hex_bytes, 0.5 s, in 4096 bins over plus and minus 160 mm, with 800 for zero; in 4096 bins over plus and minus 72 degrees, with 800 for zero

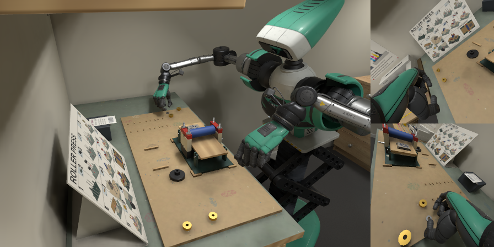R -90 580 1231, 22 97 -10, -41 0 -91, 16, tips 17 25 107, 17 69 108, 6 44 74, -10 40 66, -21 39 59. L 188 431 559, -1 100 0, 93 1 36, 12, tips 17 -28 107, 17 -66 108, 7 -43 74, -10 -40 66, -21 -39 59. Base. Camera 1415, 0 47 88, 100 -1 0

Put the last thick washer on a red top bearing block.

7CB7F38F47FD80180BD56800800800800800800800800800800800800800800800800800800800800800DE0800800800800800800800800800800800800800800800800800800
